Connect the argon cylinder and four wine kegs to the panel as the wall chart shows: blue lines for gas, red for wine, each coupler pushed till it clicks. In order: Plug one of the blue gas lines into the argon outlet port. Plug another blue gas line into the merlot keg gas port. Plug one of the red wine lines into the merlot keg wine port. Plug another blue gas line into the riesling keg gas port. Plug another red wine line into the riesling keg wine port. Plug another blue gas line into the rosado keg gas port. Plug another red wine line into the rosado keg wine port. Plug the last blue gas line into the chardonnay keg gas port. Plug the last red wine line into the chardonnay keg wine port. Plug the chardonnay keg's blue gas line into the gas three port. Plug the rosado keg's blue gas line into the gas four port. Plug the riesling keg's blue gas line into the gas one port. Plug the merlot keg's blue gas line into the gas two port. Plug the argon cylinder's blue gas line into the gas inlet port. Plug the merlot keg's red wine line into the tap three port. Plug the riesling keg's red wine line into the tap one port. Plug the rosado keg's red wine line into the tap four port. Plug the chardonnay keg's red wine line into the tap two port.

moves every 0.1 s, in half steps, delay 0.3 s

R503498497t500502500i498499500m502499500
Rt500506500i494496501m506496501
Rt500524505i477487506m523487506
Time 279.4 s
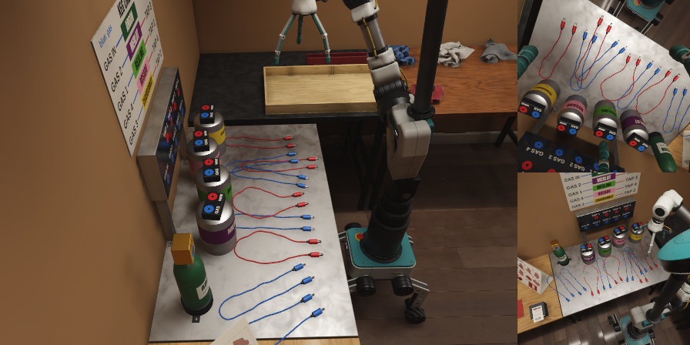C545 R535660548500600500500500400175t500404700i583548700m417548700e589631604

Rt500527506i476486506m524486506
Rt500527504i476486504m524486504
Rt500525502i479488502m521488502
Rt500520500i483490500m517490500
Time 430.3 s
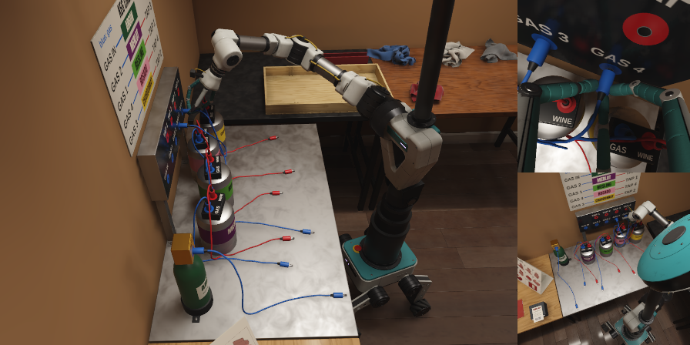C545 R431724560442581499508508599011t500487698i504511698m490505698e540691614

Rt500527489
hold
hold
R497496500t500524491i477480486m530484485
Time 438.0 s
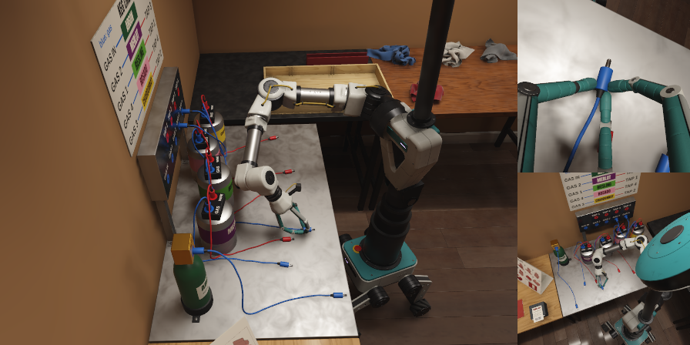C545 R538789464551586491488497401010t500484699i509507698m495506697e511703555

R472350527464400545500
R461354531468394546500e525422534
R453360536472392547500
R444364539480390547500i495488497m503489497
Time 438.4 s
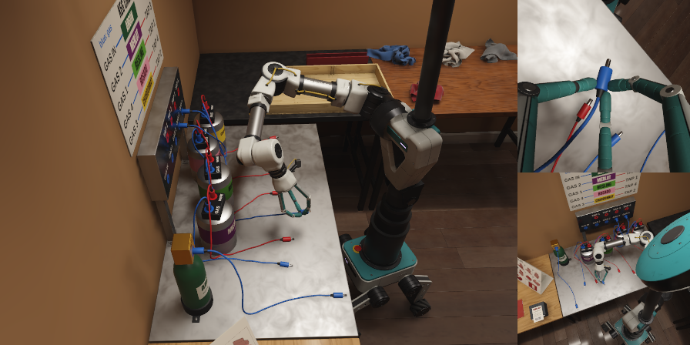C545 R533763467534594492537479409011t500483699i510506698m495506697e514687561

R437372541485388546500
R426380543492388546500
R418388545498388545500
R408398545505388545500
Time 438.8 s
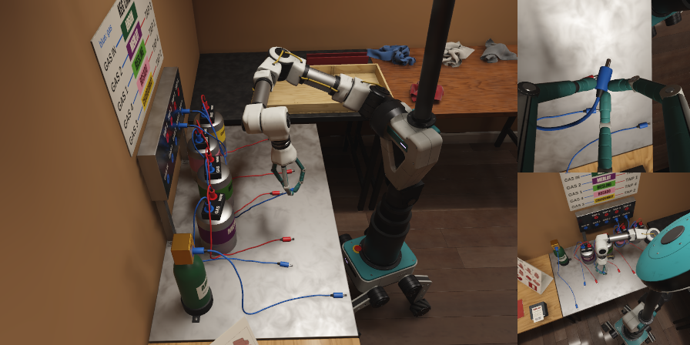C545 R523741473513599493586485450011t500483699i510506698m494505697e519676567

R398410546511388544500i496488497m503489497e521470526
R388424546518388544500
R381436544522388545500t500515496i487492495m510493496
R374452541530388545500
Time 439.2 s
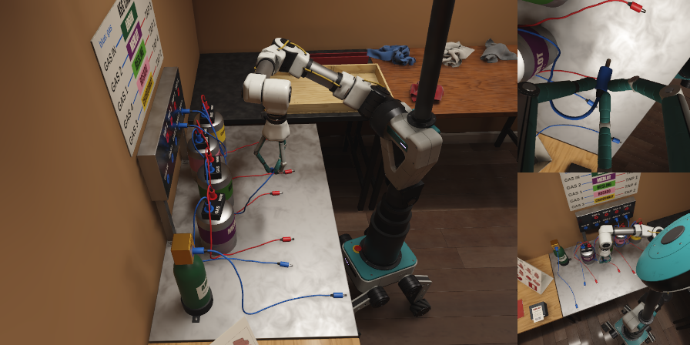C545 R507725481492600495599509510011t500483699i510506698m494505697e522671571

R369468538535390544500t500517494i485490493m512491494
R365484533541394543500t500518494i483488492m514488493
R361498528546398542500t500520493i481486491m516487492
R354516520544408538500e496516512
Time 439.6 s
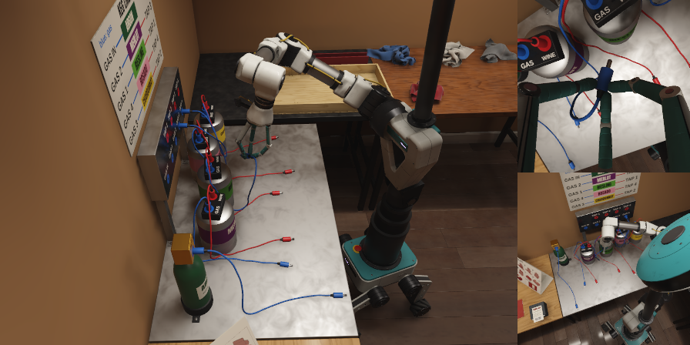C545 R485716488471596497570524567011t500484699i508508698m495507697e524669575

R351530518540424533500i482486491e491524506
R360538512528450522500
R375542508517472514500
R406534503
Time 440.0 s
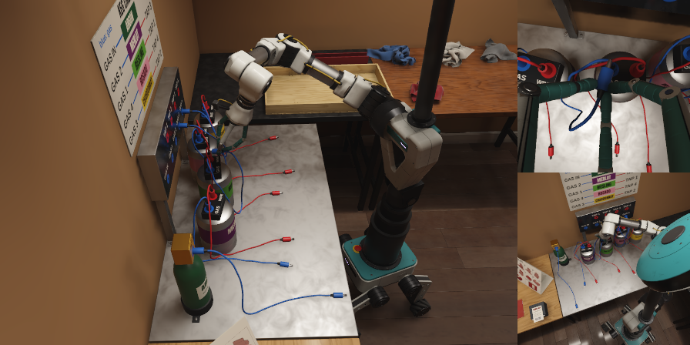C545 R460717493453588499523514596010t500485699i507508698m495507697e523671576

R437526500
R467512499t500516494i487487493m513489493
R487506498t500514496i490489495m509491496
Ri489490495
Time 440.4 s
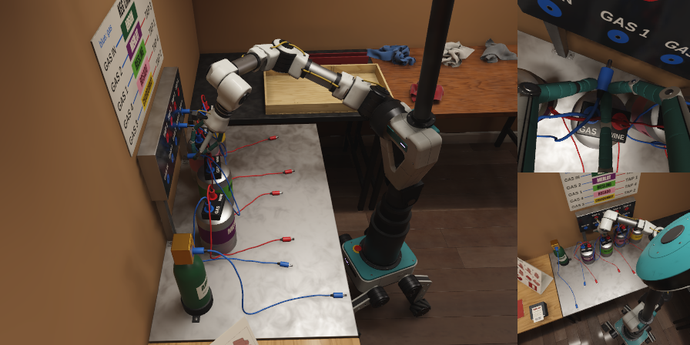C545 R443723494448586499511508599010t500485699i507508698m495507697e521675573

Rm510491495
hold
hold
R501496498
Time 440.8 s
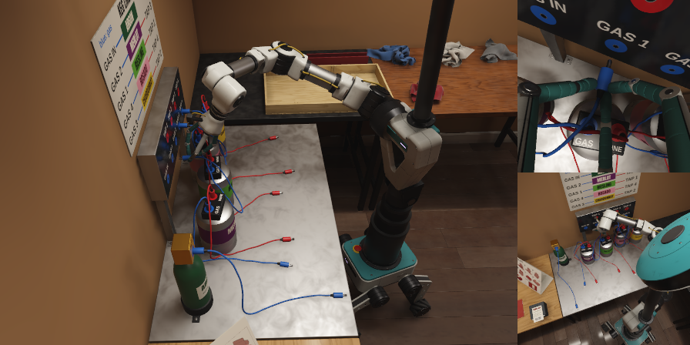C545 R440725494448585499510508599011t500484699i507508698m495507697e520676572

R494496498499502502500
R487496498
R481496499499504502500
R480496498
R481496496499502502500
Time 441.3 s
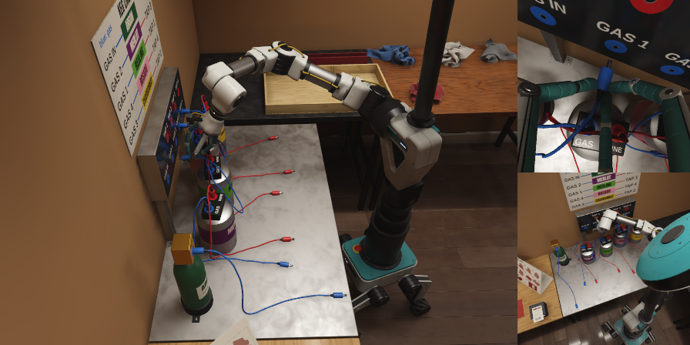C545 R440724494447585499510508599010t500484699i507508698m495507697e520676572

R482498497
R484498499
R484498499
R488498499
